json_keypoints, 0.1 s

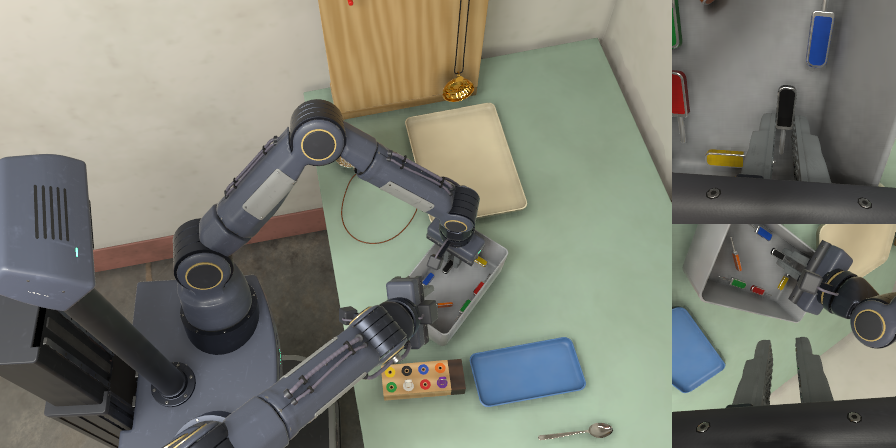R 478 75 1034, 39 54 -74, -5 82 57, 18. L 553 254 798, 0 0 -100, -77 64 0, 13. Camera 414 -386 2193, -7 47 -88, 100 -3 -9
{"right": {"points": [430.4, 10.4, 1123.6, 478.8, 59.4, 1023.4, 476.9, 90.7, 1045.1]}, "left": {"points": [553.2, 254.0, 918.4, 540.4, 264.5, 798.4, 565.5, 243.4, 798.4]}}

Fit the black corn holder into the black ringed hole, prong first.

{"right": {"points": [430.5, 10.3, 1123.5, 478.8, 59.3, 1023.4, 476.9, 90.6, 1045.1]}, "left": {"points": [553.0, 254.2, 924.4, 545.1, 260.7, 804.4, 560.7, 247.6, 804.4]}}
